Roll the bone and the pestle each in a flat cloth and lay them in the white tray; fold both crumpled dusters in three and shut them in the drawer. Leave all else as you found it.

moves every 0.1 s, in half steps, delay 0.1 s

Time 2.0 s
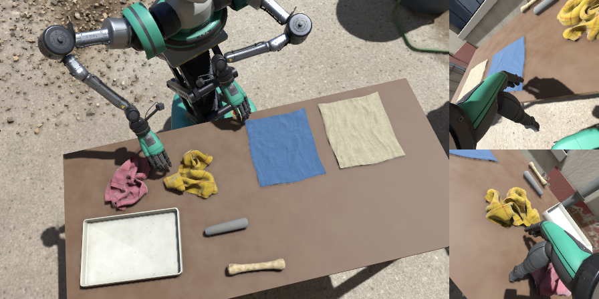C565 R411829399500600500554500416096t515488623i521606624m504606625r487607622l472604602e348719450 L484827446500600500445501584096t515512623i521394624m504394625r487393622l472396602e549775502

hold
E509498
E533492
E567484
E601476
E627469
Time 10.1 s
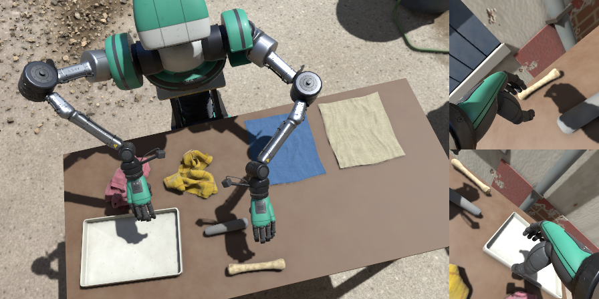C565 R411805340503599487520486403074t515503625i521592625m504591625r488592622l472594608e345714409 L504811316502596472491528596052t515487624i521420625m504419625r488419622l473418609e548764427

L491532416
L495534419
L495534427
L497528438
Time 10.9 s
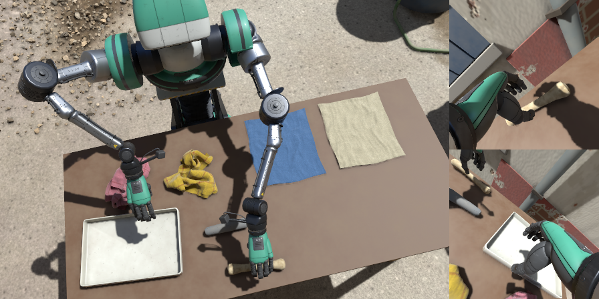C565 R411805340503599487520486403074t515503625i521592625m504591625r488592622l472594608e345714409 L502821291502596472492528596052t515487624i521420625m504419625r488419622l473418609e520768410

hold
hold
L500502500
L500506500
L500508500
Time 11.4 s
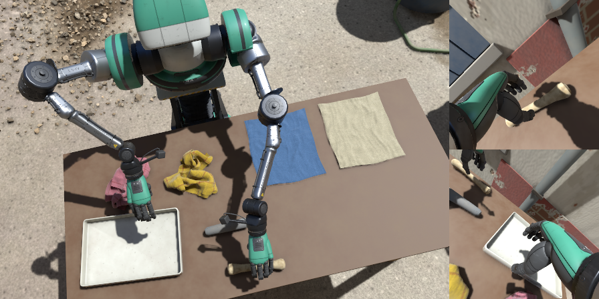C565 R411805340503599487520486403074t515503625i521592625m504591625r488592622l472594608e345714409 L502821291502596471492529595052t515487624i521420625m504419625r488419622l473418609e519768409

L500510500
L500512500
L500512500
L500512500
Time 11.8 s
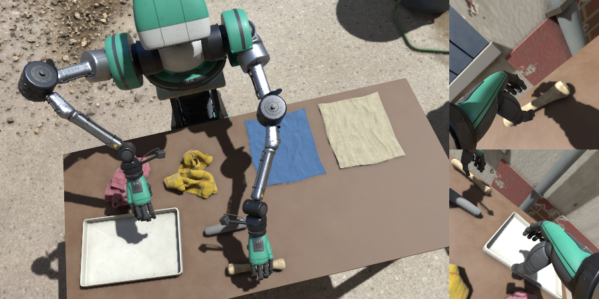C565 R411805340503599487520486403074t515503625i521592625m504591625r488592622l472594608e345714409 L502823290502596471492529595052t515487624i521420625m504419625r488419622l473418609e518769409

L500510500
L500510500
L500510500
L500512500
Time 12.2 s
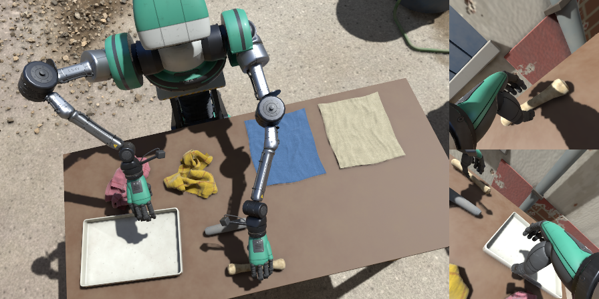C565 R411805340503599487520486403074t515503625i521592625m504591625r488592622l472594608e345714409 L502826290502596471492529595052t515487624i521420625m504419625r488419622l473418609e517770409

L500512500
L500512500
L500512500
L500512500
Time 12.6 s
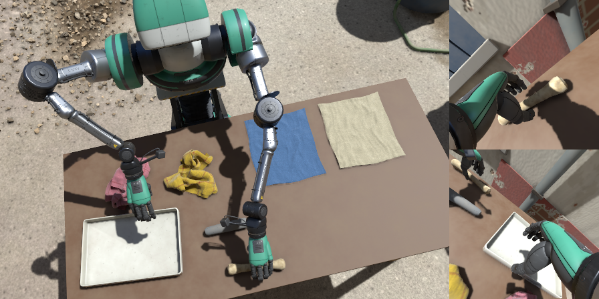C565 R411805340503599487520486403074t515503625i521592625m504591625r488592622l472594608e345714409 L502828290502596471492529595052t515487624i521420625m504419625r488419622l473418609e515772409

L500510500
L500510500
L500510500
L500512500
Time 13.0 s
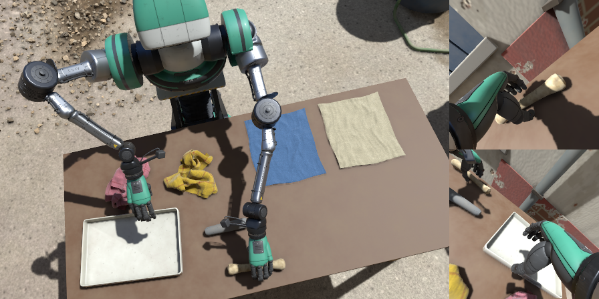C565 R411805340503599487520486403074t515503625i521592625m504591625r488592622l472594608e345714409 L502831290502596471492529595052t515487624i521420625m504419625r488419622l473418609e514773409

L500510500
L500500500
hold
hold
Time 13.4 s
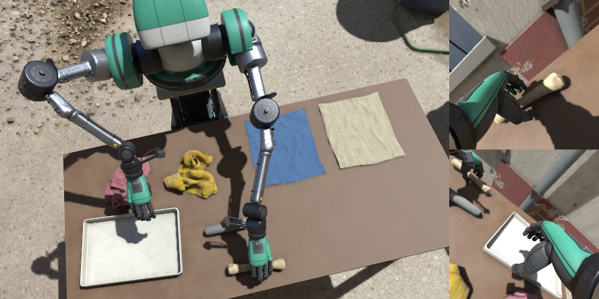C565 R411805340503599487520486403074t515503625i521592625m504591625r488592622l472594608e345714409 L502832290502596472492529595051t515486624i521420625m504419625r488419622l473418609e513773409

hold
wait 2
Lt500495500i500504500m500504500r500504500l500504500
Lt500490500i500510500m500510500r500510500l500509500
Lt500488500i500512500m500511500r500512500l500511500
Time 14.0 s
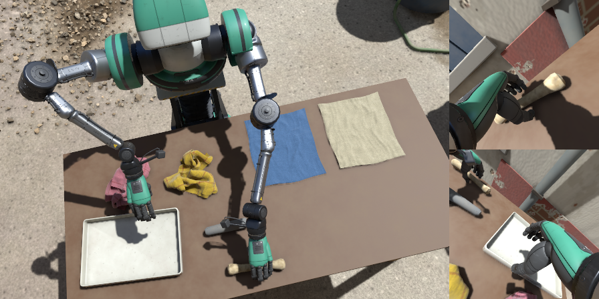C565 R411805340503599487520486403074t515503625i521592625m504591625r488592622l472594608e345714409 L502832290502596471492529595051t515486624i521421625m504420625r488420622l473419609e513773409

Lt500489500i500511500m500511500r500512500l500511500
Lt500490500i500511500m500511500r500512500l500511500
Lt500501500i500499500m500499500r500504500l500504500
Lt500494498i500500499m500497500
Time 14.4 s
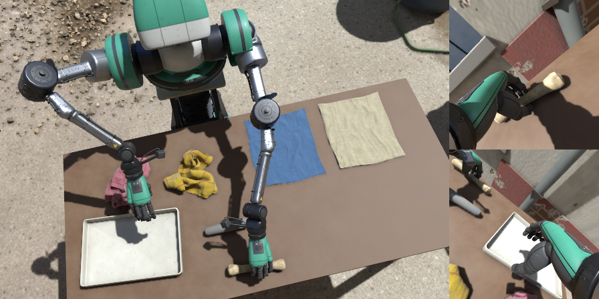C565 R411805340503599487520486403074t515503625i521592625m504591625r488592622l472594608e345714409 L502832290502596471492529595026t515475625i521434626m504434625r488434622l473433609e513773409

Lt501485496i500503498m500499499r500499499
Lt501482495i500508498m500503499r500502499
Lt501485496r500505499
Lt501484495i499513497m500506499l500503500
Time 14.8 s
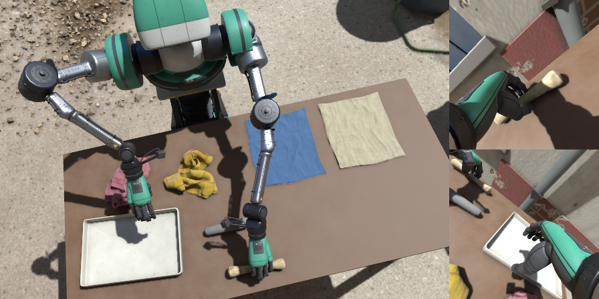C565 R411805340503599487520486403074t515503625i521592625m504591625r488592622l472594608e345714409 L502832290502596471492529595024t516472624i521433625m504432625r487433622l473433609e513773409

L500498502
Lt500483495
Lm500503499r501504499
L500500500i500511497
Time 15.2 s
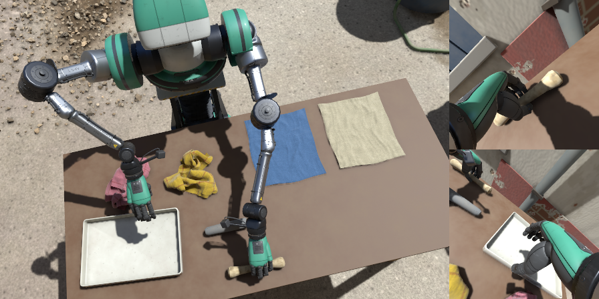C565 R411805340503599487520486403074t515503625i521592625m504591625r488592622l472594608e345714409 L502832290502596471492529595023t516473624i520434625m504435625r487436622l473436609e513773409

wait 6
Lt499482495
hold
hold
hold
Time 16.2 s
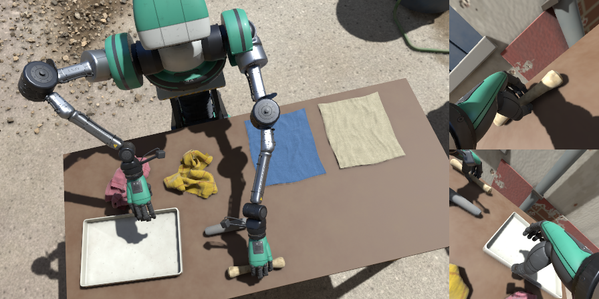C565 R411805340503599487520486403074t515503625i521592625m504591625r488592622l472594608e345714409 L502832290502596471492529595023t516473624i521434625m504435625r488436622l473436609e513773409

hold
Rt500503500i500495500m500496500r500496500l500496501 L500496502
Rm500495500r500495500 L501488504
R502500498t500504500i500495500m500495500r500495500l500496501 L501474506
R504498499t500503500m500497500r500497500l500498501e493512496 L502462509498500500500
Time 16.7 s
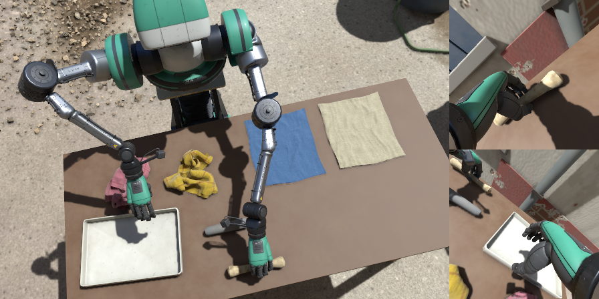C565 R411806340503599487520486403067t515505625i521587625m504588625r488588622l472590609e345714409 L502831291503596471491529595024t516473624i521434625m504435625r488436622l473436609e514773409

R507498497t500501500m500499500e493516494 L505454515
R511500496t500508500i500495500m500497500e498514489 L512452523
R524502491t500500499i500499500m500499500e516506481 L521458537500498500500
R538502485t500506500i500497500m500498500e524508472 L532464552502498500500
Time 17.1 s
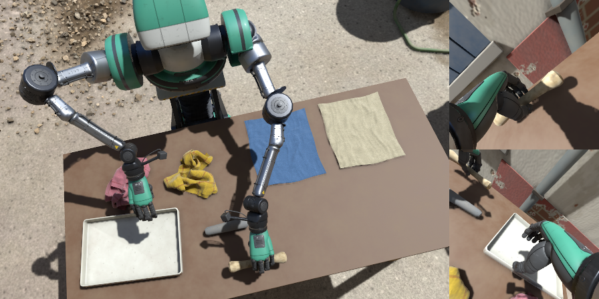C565 R413806339503599487520487403059t515510625i521583625m504585625r488586622l472588610e344716408 L503822294503595470491530595024t516473624i521434625m504435625r488436622l473436609e523770411

R548504484502498500500t500498500i500502500m500501500l500502499e530516465 L543478566504496501500t498482495
R555502481i500502500e531524461 L550480572
R557504481502500500500l500500499e531530460 L553484577502496500500
R557506481l500499500e533534460 L553486579504496501500
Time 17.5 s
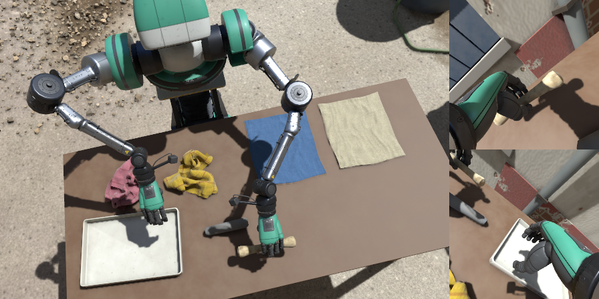C565 R423806335503599488521488403060t515509625i521585625m504585625r488586622l472590609e350719401 L512817307503596471489529595024t515474624i521435625m504435625r488436622l473436609e540768420

R557504479e536530463 L553486579504496501500
R559506480502500500500e540530464 L553486579504496501500
R565506481e546522467 L549486578504496501500
R568512486e558524465 L543490577506496501500
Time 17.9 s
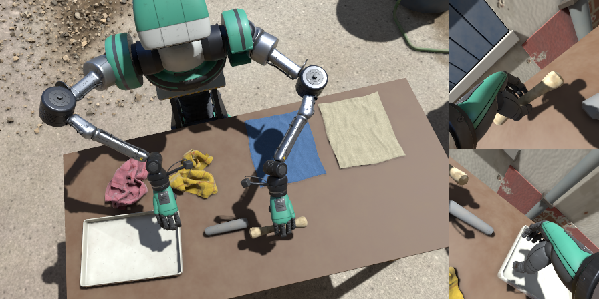C565 R435808331502599490521490403061t515509625i521585625m504585625r488586622l472588609e357725393 L523814323504596473486528595024t515474624i521435625m504435625r488436622l473436609e553765434

R578516488500500500500e545558460 L536494573
R569518492e528590463 L529496567504496501500
R538514496e506570479 L515500544
R511502498500500498500 L505498517
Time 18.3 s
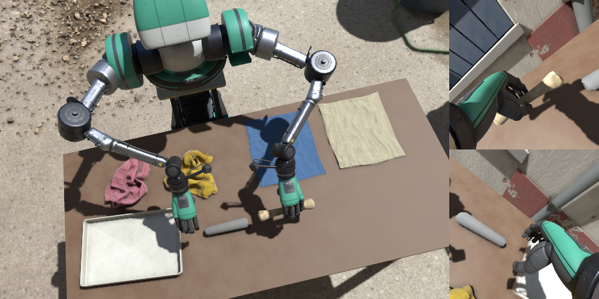C565 R450811329501600491521491403061t515509625i521585625m504585625r488586622l472588609e366736386 L529813337505597475483526595024t515474624i521435625m504435625r488436622l473436609e562763447

hold
L500500500502500500500
hold
hold
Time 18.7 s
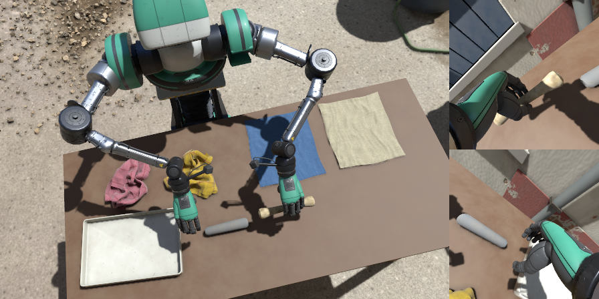C565 R450811329502600491521491403061t515509625i521585625m504585625r488586622l472588609e366739385 L529813338504597476483525595024t515474624i521435625m504435625r488436622l473436609e562763449

B500503500
B501511500
B501524500
B502537500
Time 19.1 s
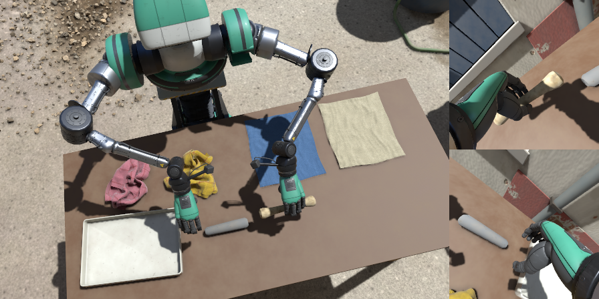C565 R452811329503600491521491403061t515509625i521585625m504585625r488586622l472588609e368739385 L531813338505597476483525595024t515474624i521435625m504435625r488436622l473436609e564763449

B502548501
B503556501
B503560501
B504561500
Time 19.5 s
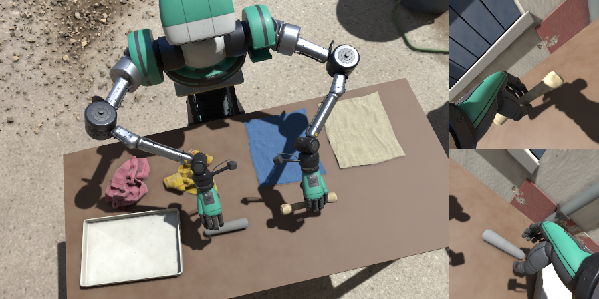C565 R473811333502600491521491403061t515509625i521585625m504585625r488586622l472588609e385739388 L552813341504597476483525595024t515474624i521435625m504435625r488436622l473436609e581763452

B504559501
B503554501
B502547501
B502537500
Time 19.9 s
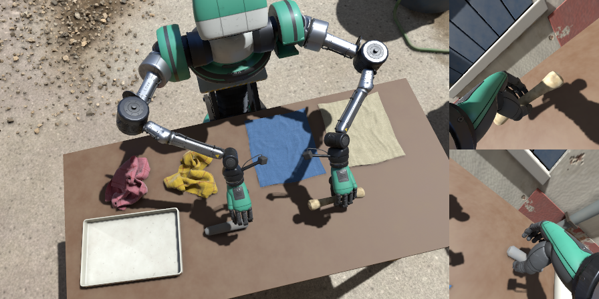C565 R496811336502600491521491403061t515509625i521585625m504585625r488586622l472588609e409739391 L576813345504597476483525595024t515474624i521435625m504435625r488436622l473436609e605763456

B501525500
hold
hold
hold
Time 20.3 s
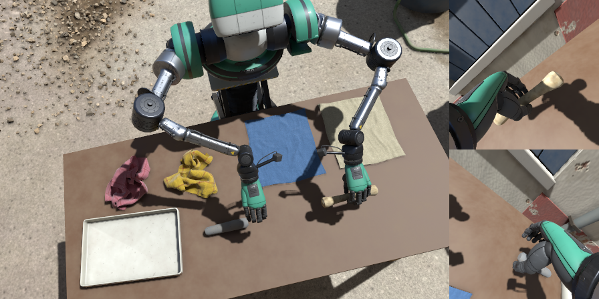C565 R505811338502600491521491403061t515509625i521585625m504585625r488586622l472588609e420739393 L585814347504597476483525595024t515474624i521435625m504435625r488436622l473436609e616763458

hold
hold
hold
hold
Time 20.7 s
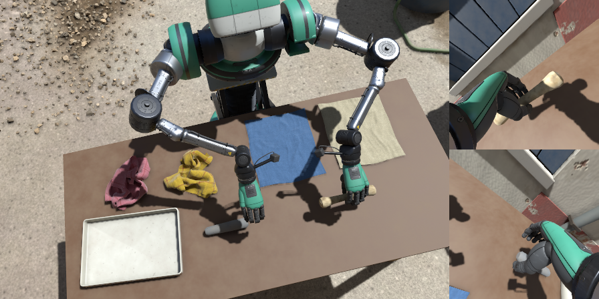C565 R504811338502600491521491403061t515509625i521585625m504585625r488586622l472588609e420739393 L583813347504597476483525595024t515474624i521435625m504435625r488436622l473436609e616763457

Lt500482495
hold
hold
hold
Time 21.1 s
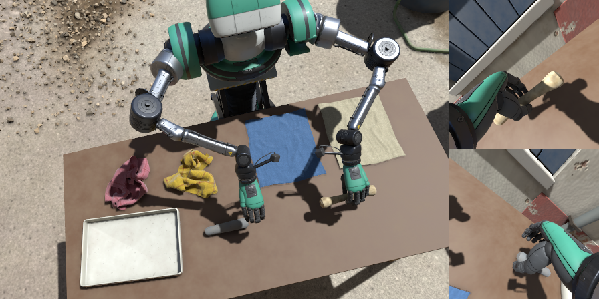C565 R504811338502600491521491403061t515509625i521585625m504585625r488586622l472588609e420739393 L583813347504597476483525595024t515474624i521435625m504435625r488436622l473436609e616763458

R492502498
R481506494
R462512488498502500500e482488508
R444518484e473486513
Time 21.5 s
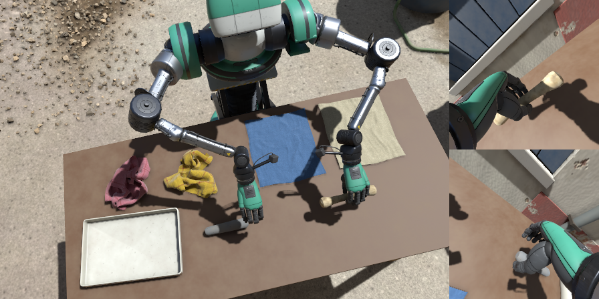C565 R502812337502600491521491403061t515509625i521585625m504585625r488586622l472588609e419739394 L584813347504597476483525595024t515474624i521435625m504435625r488436622l473436609e616763458

R429522479498502500500e462490516
R422526475498502500500e459492518
R423524475e461494518
R433520477498502500500
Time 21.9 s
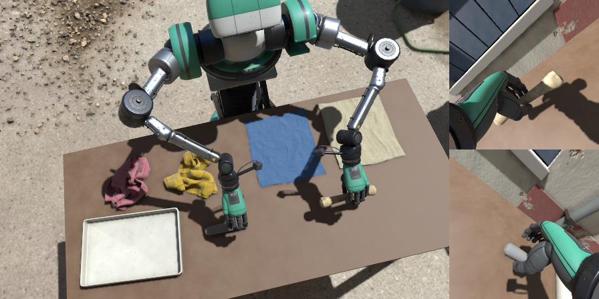C565 R488817332502599489520489403061t515509625i521585625m504585625r488586622l472588609e412737397 L583813347504597476483525595024t515474624i521435625m504435625r488436622l473436609e616763458

R452516486
R471510492e489500506
R486504497e497492503
Re502494500
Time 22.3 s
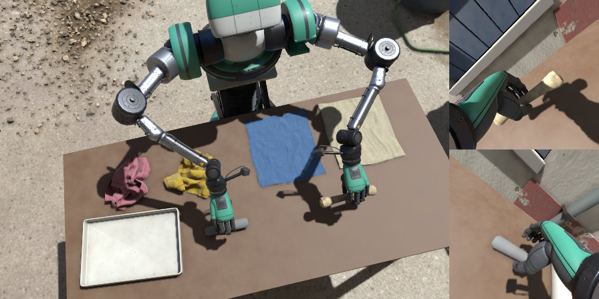C565 R479820329503599489519488402061t515509625i521585625m504585625r488586622l472588609e407737399 L583813347504597476483525595024t515474624i521435625m504435625r488436622l473436609e616763458

hold
hold
hold
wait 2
R500504500
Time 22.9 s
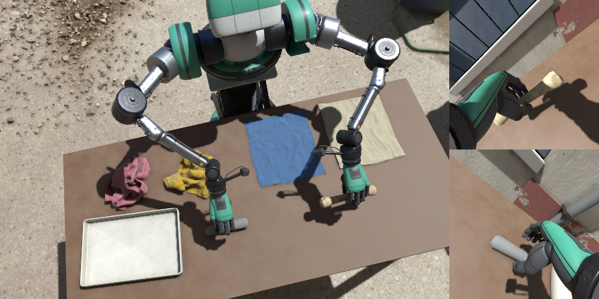C565 R479820329502599489519488402061t515509625i521585625m504585625r488586622l472588609e407736399 L583813347504597476483525595024t515474624i521435625m504435625r488436622l473436609e616763458

R500508500
R500512498
R500510498
R498512500
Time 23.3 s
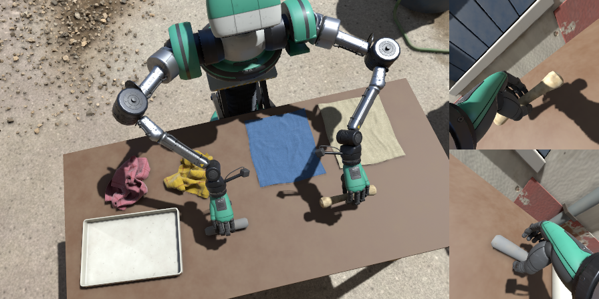C565 R479822329502599489519488402061t515509625i521585625m504585625r488586622l472588609e408737399 L583813347504597476483525595024t515474624i521435625m504435625r488436622l473436609e616763458

R498512500
R498512500
R500510498
R500510498
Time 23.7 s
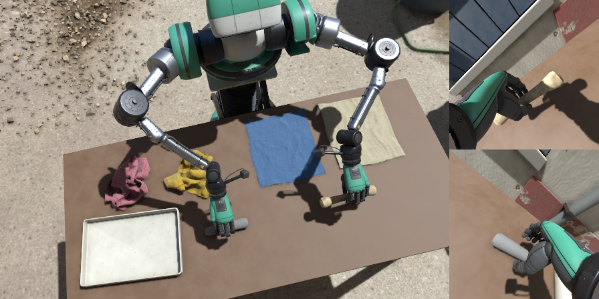C565 R478824329502599489519488402061t515509625i521585625m504585625r488586622l472588609e408738398 L583813347504597476483525595024t515474624i521435625m504435625r488436622l473436609e616763458

R500510498
R500512500
R500512500
R500512498
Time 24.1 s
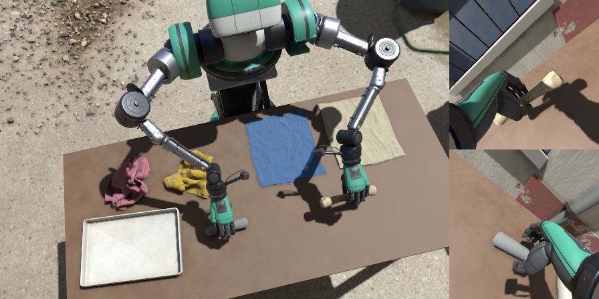C565 R479827329502599489519488402061t515509625i521585625m504585625r488586622l472588609e409739398 L583813347504597476483525595024t515474624i521435625m504435625r488436622l473436609e616763458

R500510498502500500500
R498510498
R498512500
R500512500
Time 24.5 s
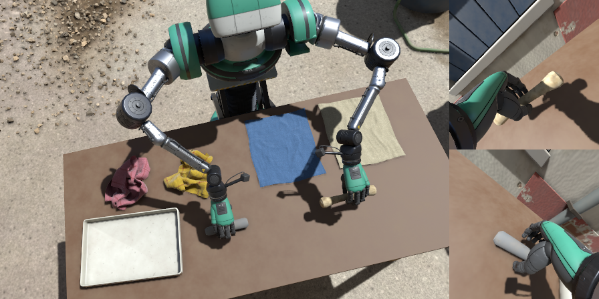C565 R478829328502599490519489402061t515509625i521585625m504585625r488586622l472588609e410740397 L583813347504597476483525595024t515474624i521435625m504435625r488436622l473436609e616763458

R500512500
R500510498
R500510498
R500510498
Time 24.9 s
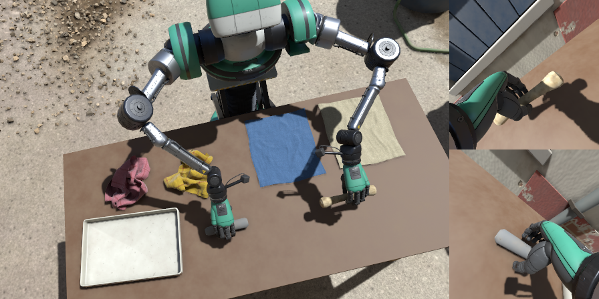C565 R478832328502599490519489402061t515509625i521585625m504585625r488586622l472588609e410742396 L583813347504597476483525595024t515474624i521435625m504435625r488436622l473436609e616763458

hold
hold
hold
Lt501482495i500511497r499503499
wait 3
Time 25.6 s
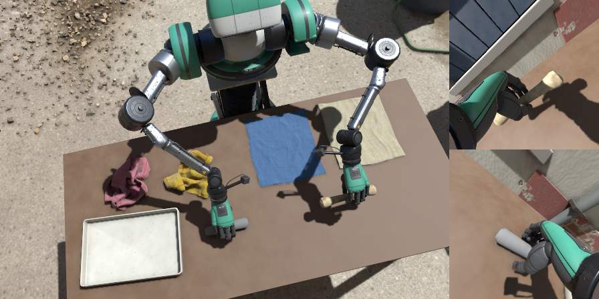C565 R479833327502599490519489402061t515509625i521585625m504585625r488586622l472588609e411743396 L583813347504597476483525595024t516474624i521435625m504435625r486436622l473436609e616763458

Rt500504500i500496500m500495500r500496500l500495500
Rt500510500i500490500m500490500r500490500l500489500
Rt500511500i500488500m500488500r500488500l500488500
Rt500511500i500488500m500488500r500488500l500488500
Rt500510500i500488500m500488500r500488500l500489500
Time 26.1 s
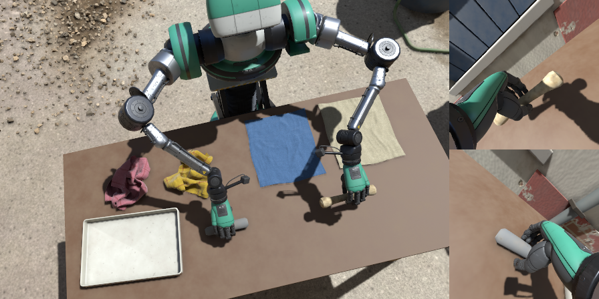C565 R479833327502599490519489402044t515517625i521576625m504576625r488577622l472578609e411743396 L583813347504597476483525595024t516474624i521435625m504435625r486436622l473436609e616763458

Rt500510500i500501500m500501500r500495500l500495500
R499500504t500504499i500499499m500500499r500499500l500498500
Rt501515496i500493498m500498498r500497499
Rt502523492i500485496m500491497r500495498
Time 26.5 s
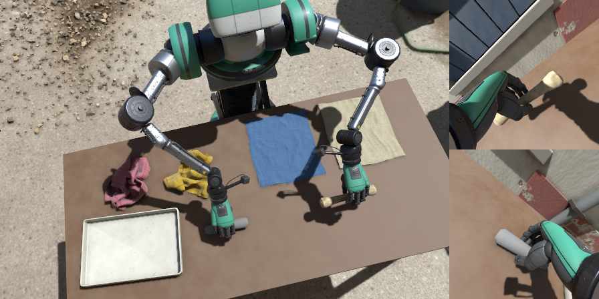C565 R479833328502599490519489402034t515523625i521573626m504572626r487571622l472569609e411743396 L583813347504597476483525595024t516474624i521435625m504435625r486436622l473436609e616763458

Rt501524492i499484496
Rt501526491i499482495m500489497l500498500
Rl500497500
hold
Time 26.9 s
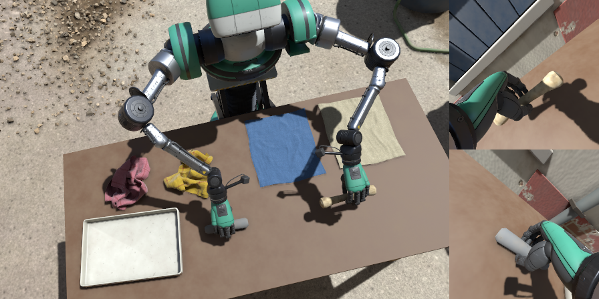C565 R478833328502599490519489402031t516524624i521571625m504570625r487570621l472568609e411743396 L583813347504597476483525595024t516474624i521435625m504435625r486436622l473436609e616763458

Ri500483496m501491498
hold
hold
hold
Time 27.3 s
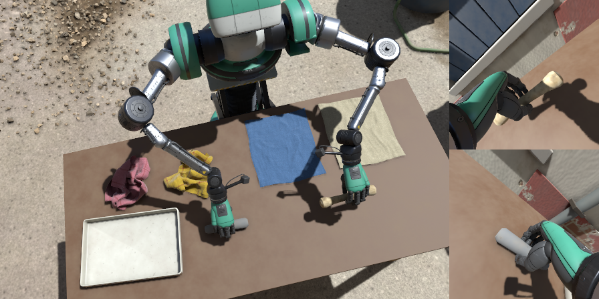C565 R478833328502599490519489402031t516524624i521570625m504570626r487570621l472566609e411743396 L583813347504597476483525595024t516474624i521435625m504435625r486436622l473436609e616763458

hold
hold
Lt499482495r501503499
hold
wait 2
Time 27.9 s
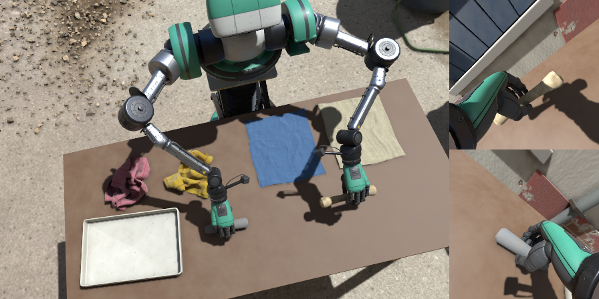C565 R478833328502599490519489402031t516524624i521570625m504570626r487570621l472566609e411743396 L583813347504597476483525595024t515474624i521435625m504435625r487435622l473436609e616763458

Rt500526492m500491497
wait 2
R500494502
R500488502 L497498503
R500476502 L495498505
R499466504 L492498509
